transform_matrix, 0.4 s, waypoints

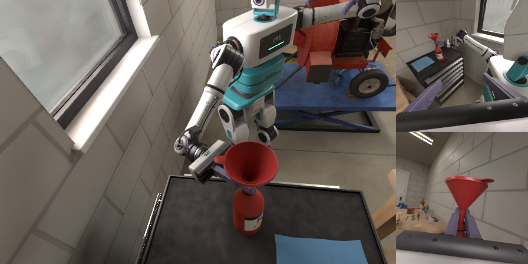R 603 -592 260, 96 17 20, 18 -98 0, 17. L 304 59 417, -1 -83 -56, -100 -4 9, 128. Camera 786 -796 736, -62 31 -72, 56 81 -14
right matrix: -0.201 0.175 0.964 0.603 -0.038 -0.984 0.171 -0.592 0.979 -0.002 0.205 0.260; gripper: 0.017
left matrix: 0.095 -0.995 -0.012 0.304 -0.556 -0.044 -0.830 0.059 0.826 0.086 -0.557 0.417; gripper: 0.128

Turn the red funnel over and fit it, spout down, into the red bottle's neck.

right matrix: -0.198 0.175 0.964 0.604 -0.035 -0.984 0.172 -0.591 0.980 0.000 0.201 0.259; gripper: 0.032
